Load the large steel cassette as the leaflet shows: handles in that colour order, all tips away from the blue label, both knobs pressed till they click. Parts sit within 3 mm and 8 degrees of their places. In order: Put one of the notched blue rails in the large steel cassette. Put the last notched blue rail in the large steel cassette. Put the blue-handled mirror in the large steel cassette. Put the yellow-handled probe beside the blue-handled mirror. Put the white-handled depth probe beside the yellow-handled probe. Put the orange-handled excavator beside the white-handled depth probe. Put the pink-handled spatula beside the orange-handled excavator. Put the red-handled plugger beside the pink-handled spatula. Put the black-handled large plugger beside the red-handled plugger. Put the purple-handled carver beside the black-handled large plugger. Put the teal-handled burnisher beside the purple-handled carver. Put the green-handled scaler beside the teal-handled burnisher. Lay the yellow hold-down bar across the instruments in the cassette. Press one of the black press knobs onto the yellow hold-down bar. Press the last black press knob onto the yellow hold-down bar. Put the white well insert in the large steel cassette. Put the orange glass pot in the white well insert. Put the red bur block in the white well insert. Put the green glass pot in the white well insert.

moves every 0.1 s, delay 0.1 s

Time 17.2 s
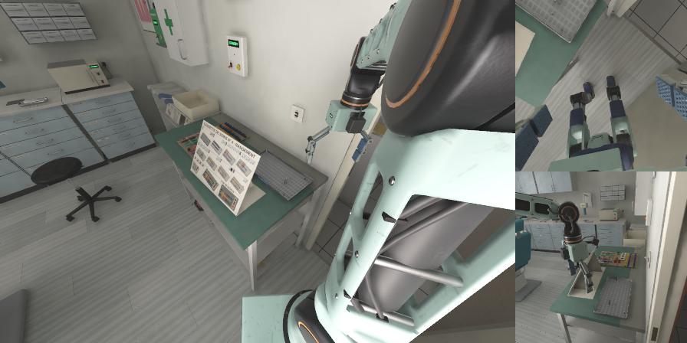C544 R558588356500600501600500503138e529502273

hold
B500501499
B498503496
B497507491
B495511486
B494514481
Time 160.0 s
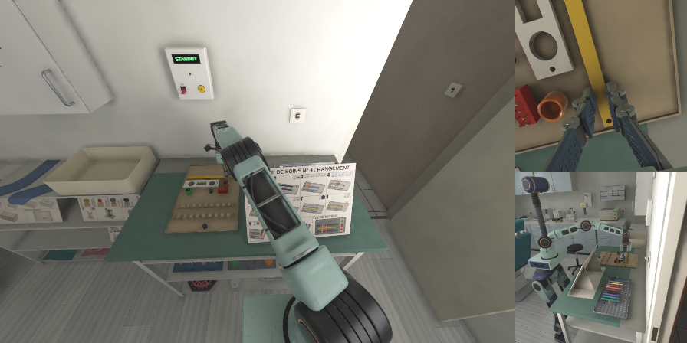C544 R458664416499600503497497600017e489569334

R507474499
R516469499
R532470499
R546476499499500500500
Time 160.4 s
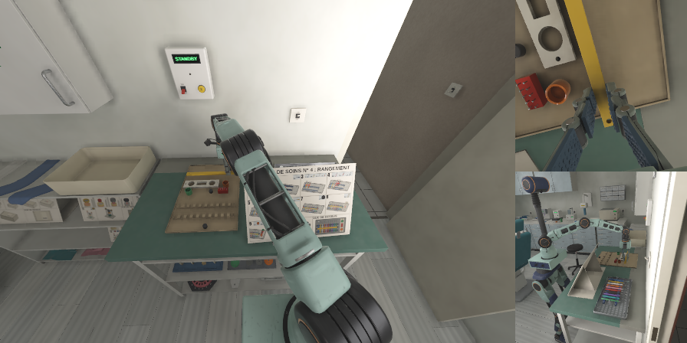C544 R463652416499600504497496600017e493558332

R555485499e521471496
R558491499
R558496498
R560498498499500499500
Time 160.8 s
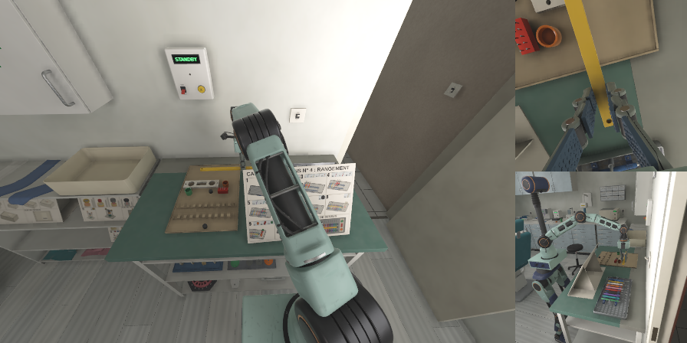C544 R484647415499600503497497600017e500549331

R560499498
R559500498
R559500498499500500500
R560500499e525497503
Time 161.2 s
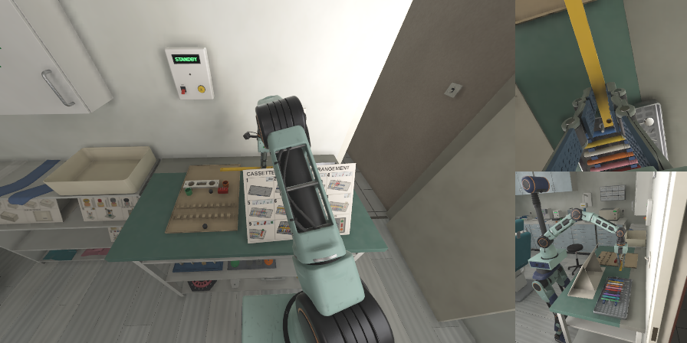C544 R513646414499600502497498600017e515542332

R559499499
R559500498499500499500
R559500498
R560500498
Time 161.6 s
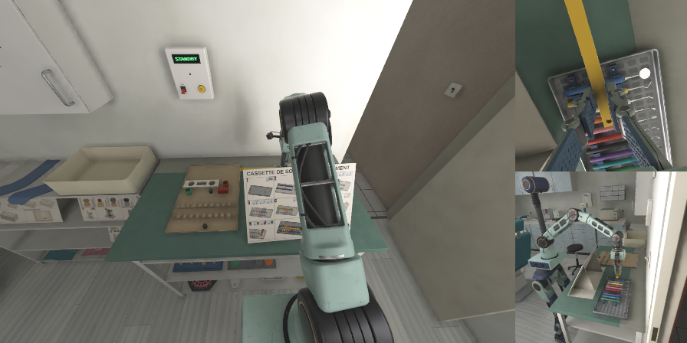C544 R539646413500600501497499600017e527542333

R560500498
R559501499
R555503499e526511505
R550505499e523513505
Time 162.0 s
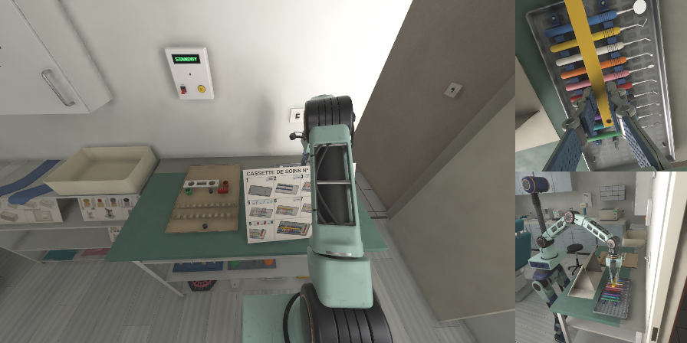C544 R565646413500600501497499600017e540545335

R541506499
R533508499
R520511500
R509512500
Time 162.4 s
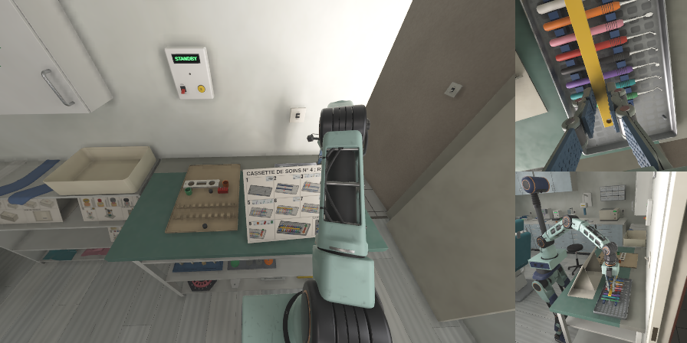C544 R580649412500600500497500600017e546549336

R503507500
hold
hold
hold
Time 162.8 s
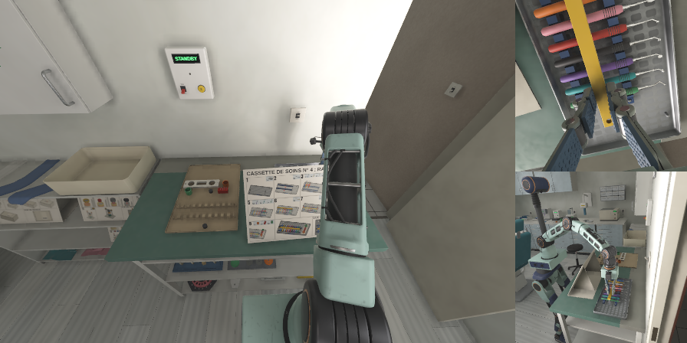C544 R583652412500600501497499600017e548551336

R500501500
R500503500
R499505501
R499505501499500499500
R500505500
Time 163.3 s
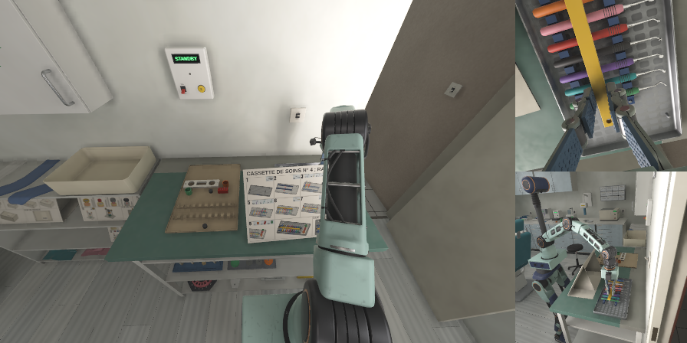C544 R583653412500600501497499600017e548551337

R500505500
R500505500
R500506500
R500506500
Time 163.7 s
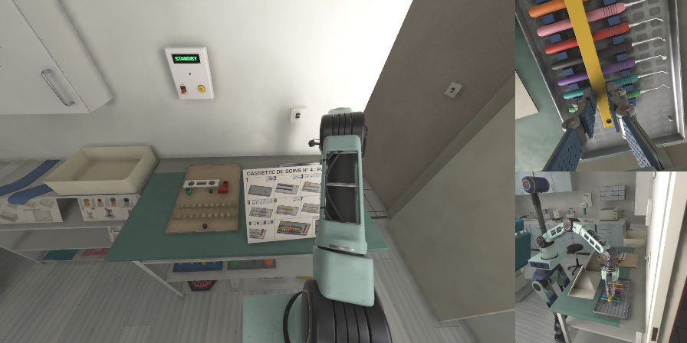C544 R582656412501600500497500600017e547553338

R500506500
R500505500
R501504500
hold
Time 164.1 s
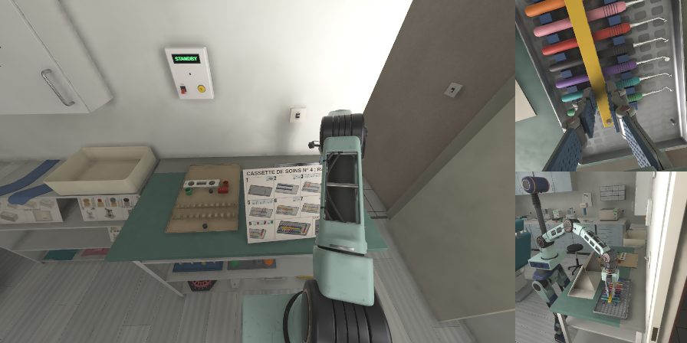C544 R582658412500600500497500600017e548554338

R500502500
hold
R500500500500500500500
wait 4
R500500500500500500511
hold
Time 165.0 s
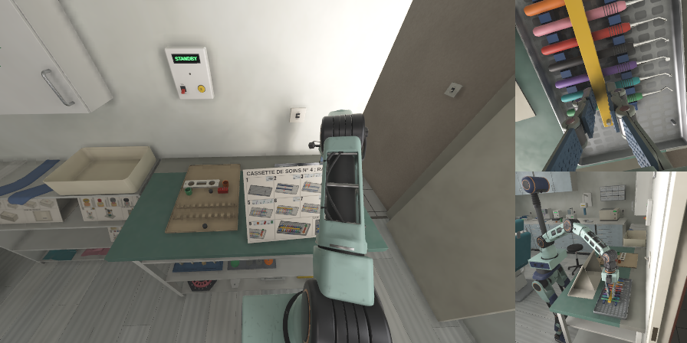C544 R583658412501600500497500600017e548554338

hold
hold
hold
hold
R500494500
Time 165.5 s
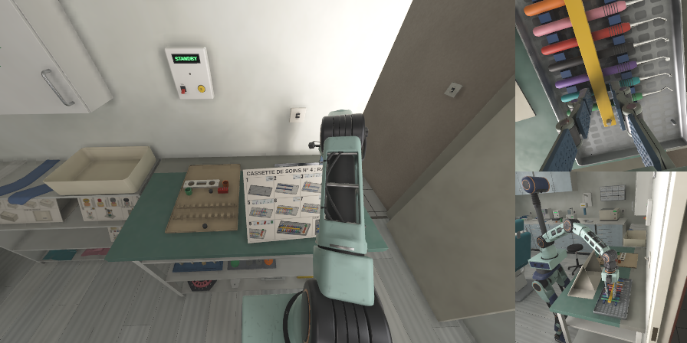C544 R583658412501600500497500600028e548554338

R497486500500500499500
R486480498
R472480495
R458484493
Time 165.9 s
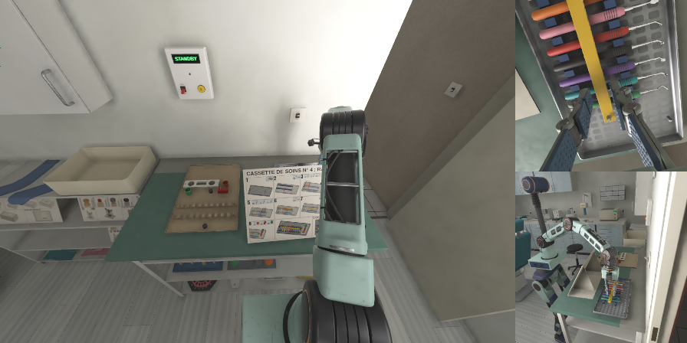C544 R579652412501600500497500600028e544548336

R447489492500501500495
R441493491
R441496490
R441499490499499501500e468488491
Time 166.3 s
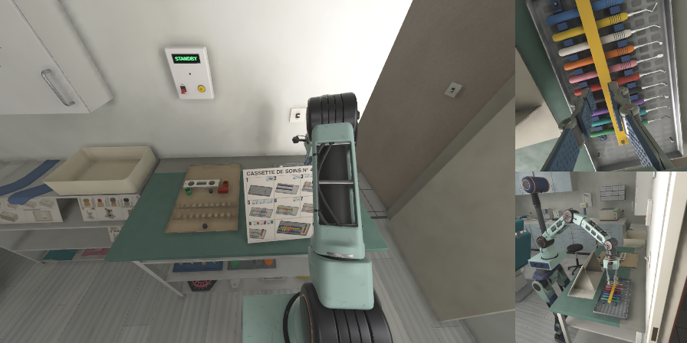C544 R556648408502600501498499600023e531538331

R439501490
R440500490
R440500490
R441500491
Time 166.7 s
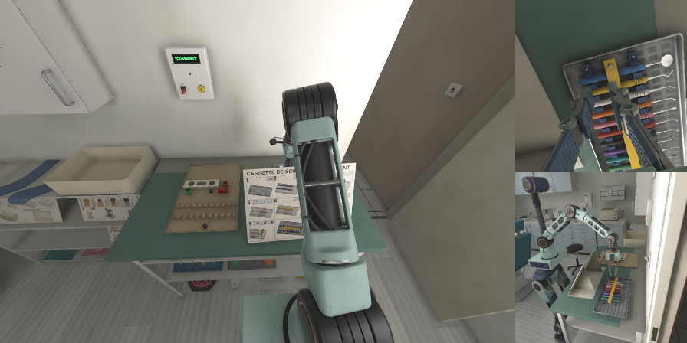C544 R530648404501600500497500600023e518534326

R441501491
R440501491500500501500e472499491
R440500490e472501491
R440500490e473503491
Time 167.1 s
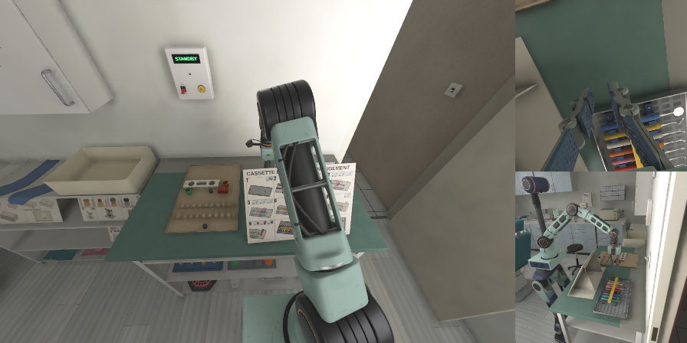C544 R504648400500600500497500600023e506534323

R440500491e474505492
R441500491e474506493
R441501491e474509494
R441501491
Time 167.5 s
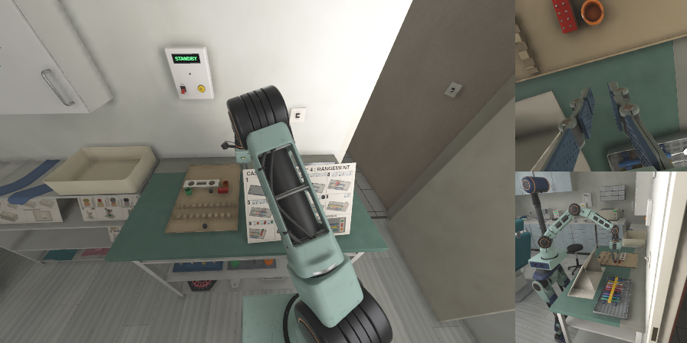C544 R478648396500600500497500600023e494537320

R441502490
R444503491
R449505492
R457507494
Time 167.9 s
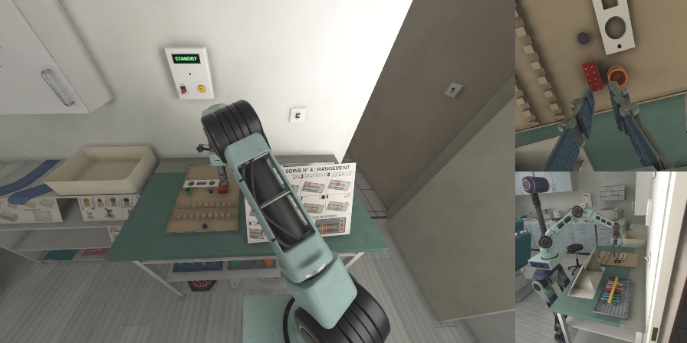C544 R453649392500600500497500600023e484544318

R467509495501500501500
R479511497
R491511499
R497508500
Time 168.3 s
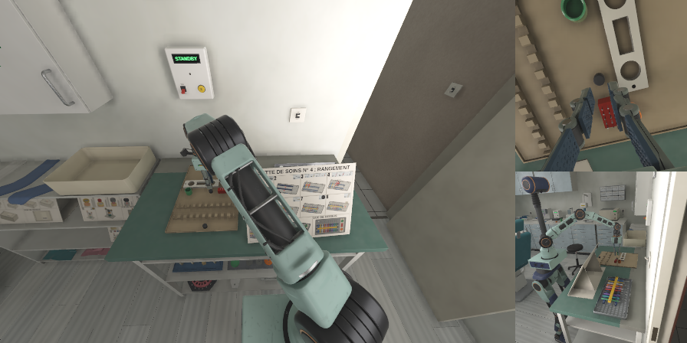C544 R441653390500600501497499600023e480549319

hold
hold
hold
R500505500
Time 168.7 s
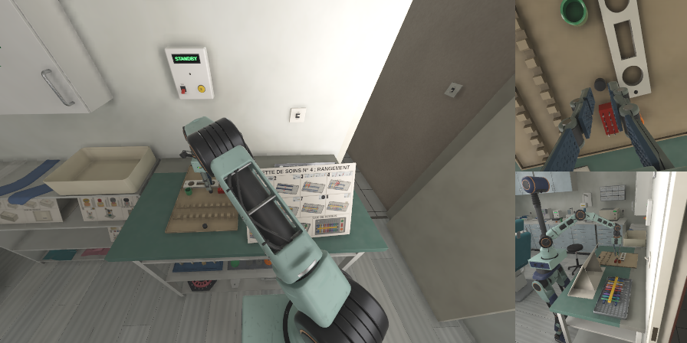C544 R440654390499600501497499600023e479549319

R500511499
R500516499
R500517500
R500515500e495509502
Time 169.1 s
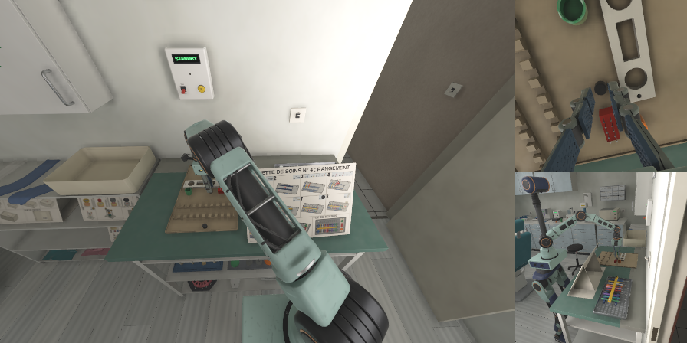C544 R440660390499600501497499600023e479552320

R500511500
R499505500
hold
hold
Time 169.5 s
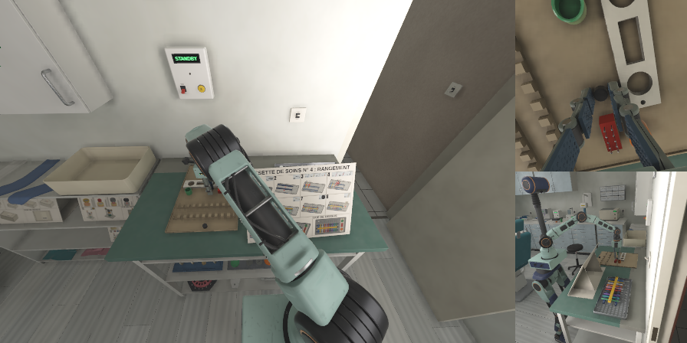C544 R440663390499600501497499600023e478553320

R500500500500500500484
hold
hold
hold
hold
